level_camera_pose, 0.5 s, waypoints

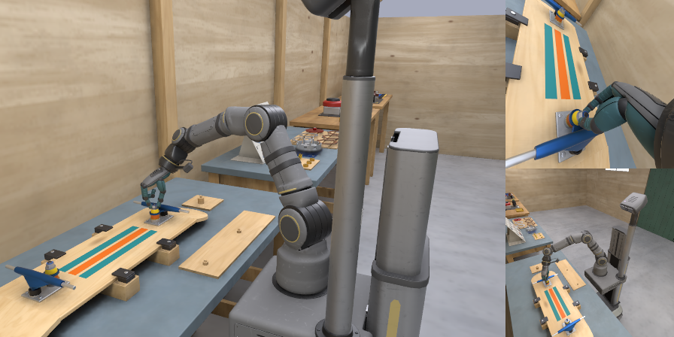R -294 449 1102, 0 100 0, -93 0 -36, 3, tips 12 27 104, 13 49 106, 5 37 59. Base. Camera 559, 0 29 96, 100 -1 0
R426612525500600500407500464003t500500500i500500500m500500500 B500500500

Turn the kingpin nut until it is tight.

R427612526500600500422500562001t502511497i502487495m500500497
